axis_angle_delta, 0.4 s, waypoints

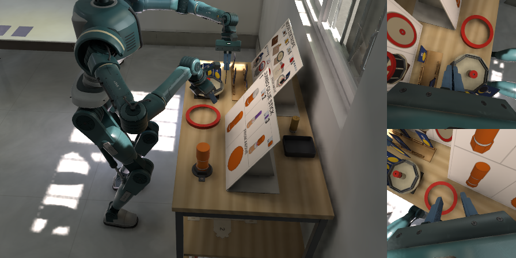R 455 -182 160, 38 28 -88, 61 -79 1, 43. L 527 73 139, -1 -48 -88, -100 1 0, 2. Base. Camera 429 -1404 1087, -2 74 -67, 100 4 2

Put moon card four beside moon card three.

right position: 0.0 0.0 0.0
left position: -0.4 -0.6 -1.4; rotation: -0.85 0.50 -0.18 0.2; gripper: 0.0
